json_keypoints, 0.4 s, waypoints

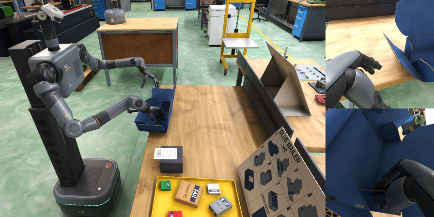R 629 -74 54, 44 -24 -86, 44 90 -2, 0, tips 17 38 123, 24 54 124, 6 53 125, -13 53 121. L 520 327 97, -7 -56 -82, -100 0 9, 96, tips 16 10 123, 29 -103 125, 6 -103 124, -18 -103 121. Base. Camera 763 -1159 843, -8 84 -53, 100 8 -4
{"right": {"points": [576.0, -45.9, 157.5, 624.9, -83.5, 54.0, 633.6, -65.5, 53.5], "thumb": [16.8, 38.2, 123.4], "index": [24.1, 53.6, 124.4], "middle": [5.6, 53.1, 125.0], "ring": [-13.1, 52.9, 120.8]}, "left": {"points": [529.2, 394.8, 195.5, 462.6, 327.7, 101.6, 578.1, 327.1, 91.6], "thumb": [16.5, 9.8, 122.8], "index": [28.7, -102.7, 124.5], "middle": [5.6, -103.2, 124.4], "ring": [-17.6, -103.1, 121.0]}, "base": [0.0, 0.0, 0.000]}

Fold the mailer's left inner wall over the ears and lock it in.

{"right": {"points": [577.0, -47.4, 153.9, 625.0, -85.1, 50.1, 633.8, -67.1, 49.6], "thumb": [19.9, 49.1, 119.8], "index": [24.0, 51.2, 123.6], "middle": [5.6, 49.2, 123.5], "ring": [-12.9, 49.9, 119.7]}, "left": {"points": [528.8, 396.6, 180.9, 462.4, 326.8, 88.7, 577.7, 329.5, 76.6], "thumb": [16.7, 9.6, 123.2], "index": [28.8, -102.5, 124.8], "middle": [5.6, -103.4, 124.3], "ring": [-17.6, -103.3, 120.9]}}
